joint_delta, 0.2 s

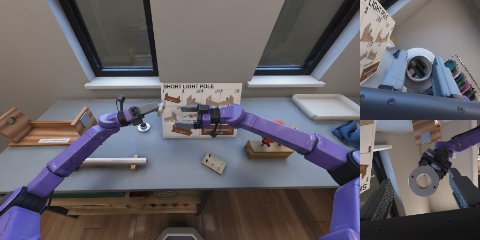R joints 83 53 93 107 144 29 105, 532 -6 228, 22 96 -19, -97 22 2, 88. L joints 41 51 138 100 151 47 -60, 558 101 261, 25 -93 26, -73 0 68, 40. Torso joints 686. Base. Head 0 45. Camera 132 0 605, 71 0 -71, 0 -100 0

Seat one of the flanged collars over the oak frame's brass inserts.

R510482493492498489515496 L500500501500501500500490
